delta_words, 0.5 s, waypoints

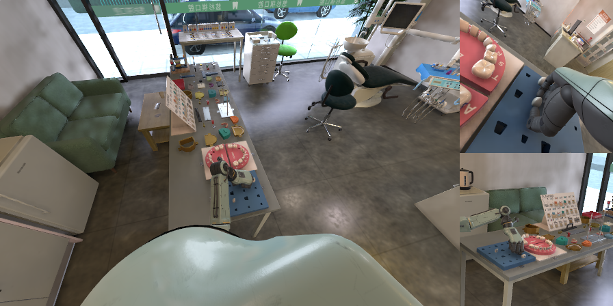R 71 838 431, 0 100 0, 98 0 18, 13, tips 22 33 129, 23 79 130, 8 53 89, -13 48 80. Base. Head -35 52. Camera 836, 0 78 62, 100 0 0

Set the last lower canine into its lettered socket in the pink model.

R away 1 close 9t500505500i501491500m500500500r500500500 B500500500 E500500
